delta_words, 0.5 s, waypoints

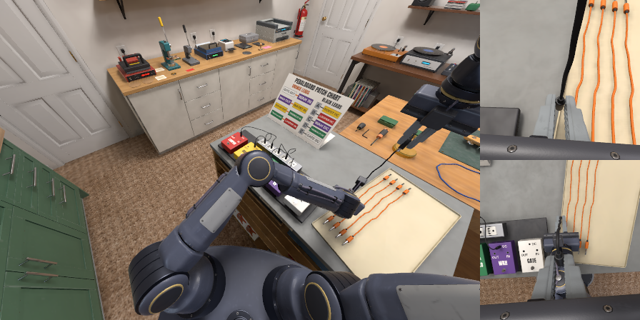R 417 274 291, 11 99 9, 65 0 -76, 10. L 450 619 316, 58 68 45, 61 0 -79, 10. Base. Camera 688, 0 77 64, 100 0 0

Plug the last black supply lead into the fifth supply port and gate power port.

R left 1 down 5 away 8 cw 1 close 10 L left 12 up 11 near 6 tipaway 0 close 10 B500500500
